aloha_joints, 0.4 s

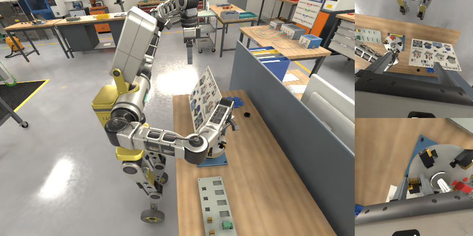R joints 86 18 -89 81 -94 89 112, 487 -45 1004, 0 0 -100, -75 -66 0, 33. L joints 157 20 -113 79 150 -107 55, 329 90 1393, 0 0 -100, 0 100 0, 110. Torso joints 484. Base. Camera 325 -647 1688, -8 74 -67, 100 4 -7
[2.748, 0.345, -1.979, 1.379, 2.621, -1.872, 0.964, 1.00, 1.500, 0.307, -1.554, 1.409, -1.636, 1.556, 1.952, 0.30, 0.484, 0.000, 0.000, 0.000]

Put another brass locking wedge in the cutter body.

[2.748, 0.345, -1.979, 1.379, 2.621, -1.872, 0.964, 1.00, 1.547, 0.337, -1.524, 1.442, -1.598, 1.605, 1.972, 0.30, 0.484, 0.000, 0.000, 0.000]
